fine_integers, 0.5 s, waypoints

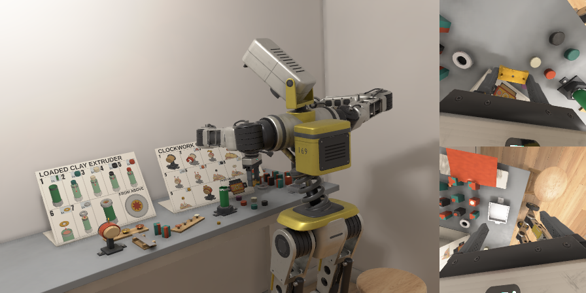R 340 -330 194, 0 0 -100, -84 -54 0, 110. L 441 -45 75, 1 0 -100, -51 86 0, 58. Base. Camera -1178 1025 645, 85 -48 -20, -50 -86 -8
34034,-33011,19442,-27544,15064,-43,11000,44146,-4471,7505,-8311,30235,-16,5771,0,0,0

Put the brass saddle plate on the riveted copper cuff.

34059,-33004,19492,-27544,15064,-55,11000,42540,3426,15904,-7180,30566,1,5383,0,-2,-2
